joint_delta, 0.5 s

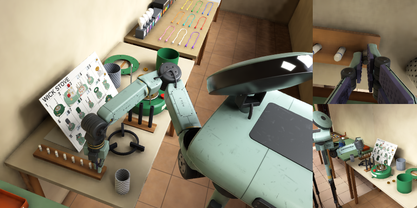R joints 41 109 -88 128 -74 80 149, 565 155 55, 0 0 -100, -89 -45 0, 6. Torso joints 618. Base. Camera 93 538 959, 39 -63 -67, -80 -60 10

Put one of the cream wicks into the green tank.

R569515578475559557431494 B500500500
